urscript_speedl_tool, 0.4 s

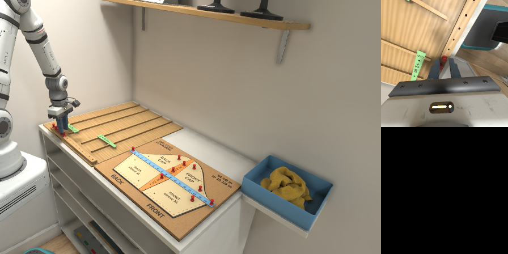R -534 601 1041, 0 100 0, -19 0 -98, 24. Base. Camera 665, 5 45 89, 99 -10 0

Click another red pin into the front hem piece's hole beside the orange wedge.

speedl(in_tool([-0.003, -0.001, 0.053, 0.00, 0.00, 0.00]), a=5)
rq_move(200)
set_base([0.000, 0.000, 0.000])
